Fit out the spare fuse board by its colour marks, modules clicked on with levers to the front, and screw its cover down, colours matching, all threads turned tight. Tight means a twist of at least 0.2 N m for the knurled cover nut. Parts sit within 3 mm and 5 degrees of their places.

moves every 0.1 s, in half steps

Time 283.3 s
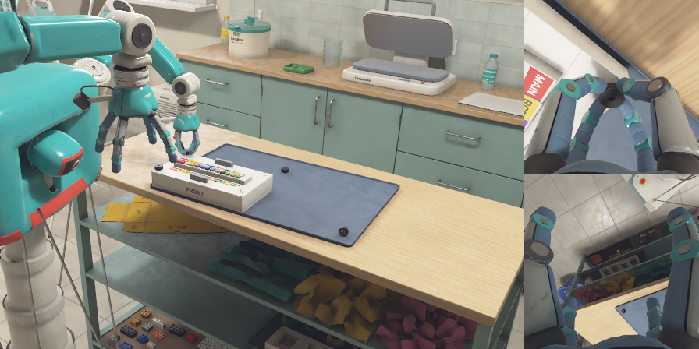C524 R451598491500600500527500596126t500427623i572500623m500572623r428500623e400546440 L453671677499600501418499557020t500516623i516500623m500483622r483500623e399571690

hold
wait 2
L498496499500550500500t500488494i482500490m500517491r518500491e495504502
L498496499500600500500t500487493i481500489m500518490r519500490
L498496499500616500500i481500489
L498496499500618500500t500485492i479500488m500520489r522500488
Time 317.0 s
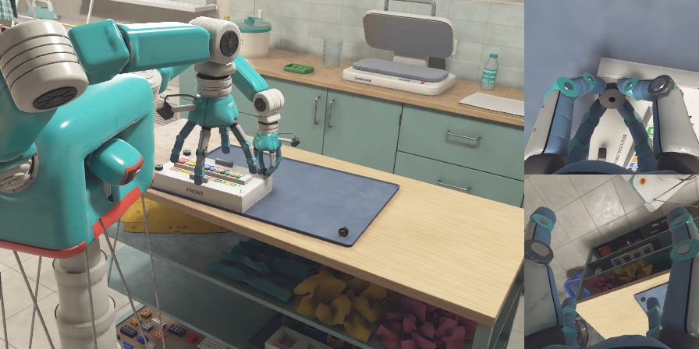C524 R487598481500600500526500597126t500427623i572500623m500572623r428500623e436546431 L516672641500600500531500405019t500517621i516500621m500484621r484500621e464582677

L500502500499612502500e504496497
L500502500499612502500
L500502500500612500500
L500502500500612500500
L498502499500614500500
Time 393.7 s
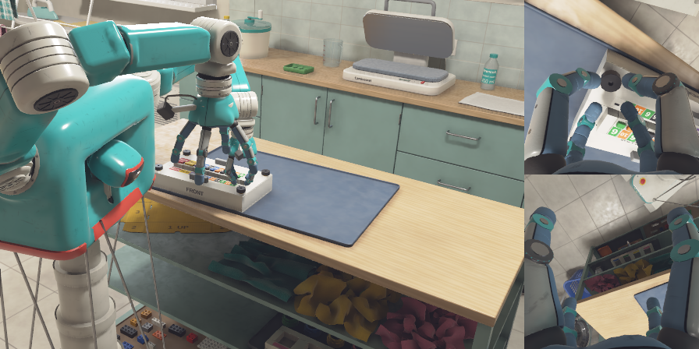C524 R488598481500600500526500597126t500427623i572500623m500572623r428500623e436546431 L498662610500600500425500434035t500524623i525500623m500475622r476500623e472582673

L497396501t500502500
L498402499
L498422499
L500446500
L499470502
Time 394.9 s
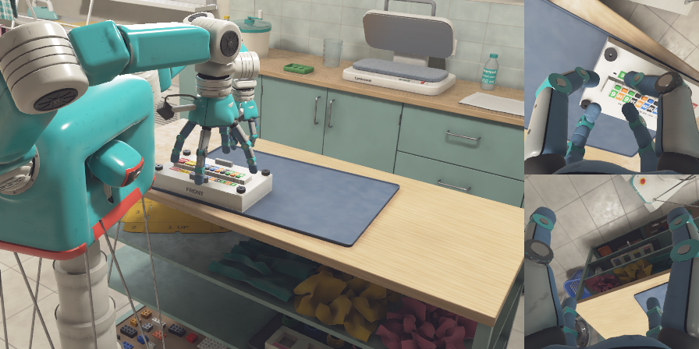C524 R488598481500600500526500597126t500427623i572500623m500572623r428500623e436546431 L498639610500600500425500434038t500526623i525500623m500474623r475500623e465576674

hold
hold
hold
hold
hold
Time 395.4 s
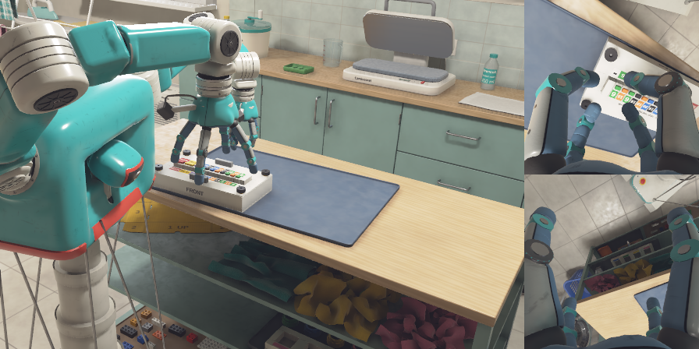C524 R488598481500600500526500597126t500427623i572500623m500572623r428500623e436546431 L498639610500600500425500434038t500526623i525500623m500474623r475500623e465576674

hold
hold
hold
hold
hold
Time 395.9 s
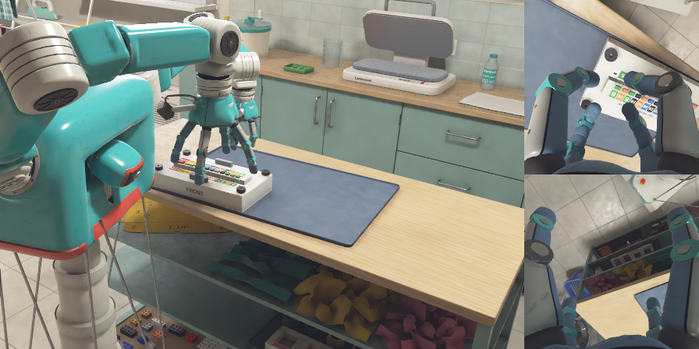C524 R488598481500600500526500597126t500427623i572500623m500572623r428500623e436546431 L498639610500600500425500434038t500526623i525500623m500474623r475500623e465576674

done
